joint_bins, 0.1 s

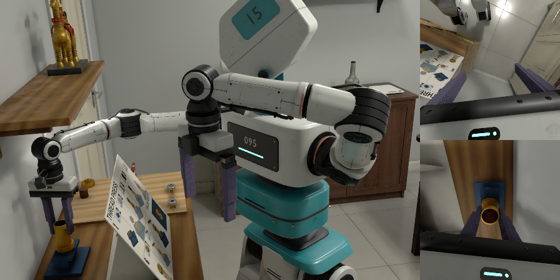R joints 90 42 -86 60 88 -93 152, 584 -363 123, 0 0 -100, 72 -70 0, 42. L joints 138 34 -108 94 -51 98 -123, 411 159 359, 0 0 -100, 0 100 0, 128. Torso joints 383. Base. Camera 892 840 810, -55 -76 -35, -80 60 -6

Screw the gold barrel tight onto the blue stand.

128 127 128 127 128 127 128 114 128 128 128 128 128 128 128 255 128 128 128 128
